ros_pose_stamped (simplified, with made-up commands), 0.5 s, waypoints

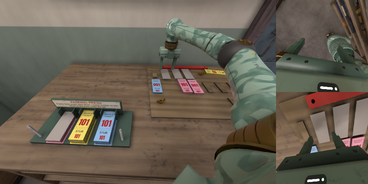R 563 -546 67, -1 -1 -100, -63 -78 1, 62. L 320 403 58, 0 0 -100, 0 -100 0, 110. Base. Head -37 41. Camera 199 -50 385, 60 -45 -66, -60 -80 0
right_pose: {position: {x: 0.5629, y: -0.5465, z: 0.0671}, orientation: {x: 0.944, y: -0.331, z: -0.002, w: 0.004}}
right_gripper: {position: 0.0622}
left_pose: {position: {x: 0.3201, y: 0.4034, z: 0.0583}, orientation: {x: 1.000, y: 0.000, z: -0.002, w: 0.001}}
left_gripper: {position: 0.1100}
base: {forward: 0.0000, left: 0.0000, turn_left: 0.000}
head: {pan: -0.643, tilt: 0.724}

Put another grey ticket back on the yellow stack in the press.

right_pose: {position: {x: 0.5642, y: -0.5466, z: 0.0294}, orientation: {x: 0.943, y: -0.332, z: -0.001, w: 0.005}}
left_pose: {position: {x: 0.3199, y: 0.4035, z: 0.0582}, orientation: {x: 1.000, y: 0.000, z: -0.002, w: 0.001}}
base: {forward: -0.0001, left: -0.0001, turn_left: 0.000}
